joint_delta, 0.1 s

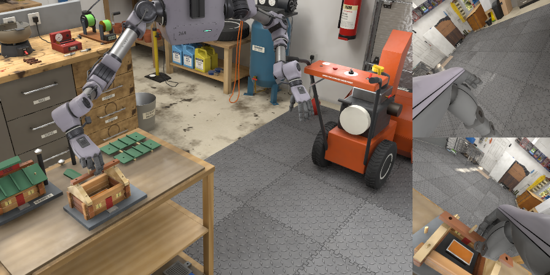R joints 28 43 62 67 -70 -50, 548 -556 913, 2 3 -100, 88 47 4, 12, tips 15 34 123, 22 61 125, 5 61 125, -12 42 56, -28 39 51. L joints -49 58 117 7 -29 52, 302 443 849, 0 0 -100, -100 0 0, 96, tips 15 12 123, 26 -105 124, 5 -106 125, -16 -106 122, -40 -102 103. Torso joints 513. Base. Camera 1870 -610 1755, -82 30 -49, 35 94 -1

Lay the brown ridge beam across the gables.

R502498491504504492488t505534482i498480492m500482491r500500500l500500500 L500501500500500501500
